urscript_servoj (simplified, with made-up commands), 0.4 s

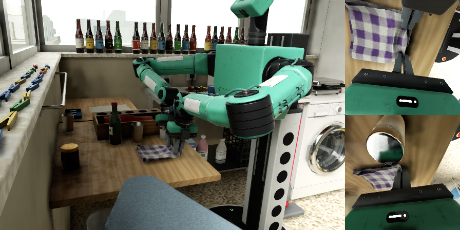R joints 84 38 -105 130 -116 56 10, 415 -36 19, 12 40 -91, -99 5 -10, 3. L joints 84 32 -101 127 71 -74 4, 417 49 18, 8 -15 -99, -99 6 -9, 6. Torso joints 591. Camera 828 925 450, -38 -88 -28, -92 39 3
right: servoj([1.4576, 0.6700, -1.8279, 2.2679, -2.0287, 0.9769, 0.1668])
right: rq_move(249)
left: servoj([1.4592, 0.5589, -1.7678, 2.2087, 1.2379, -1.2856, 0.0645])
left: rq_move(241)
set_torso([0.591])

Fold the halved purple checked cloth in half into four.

right: servoj([1.4685, 0.6683, -1.8206, 2.2713, -2.0117, 0.9884, 0.1673])
right: rq_move(248)
left: servoj([1.4770, 0.5573, -1.7684, 2.2103, 1.2580, -1.2855, 0.0652])
left: rq_move(243)
set_torso([0.592])
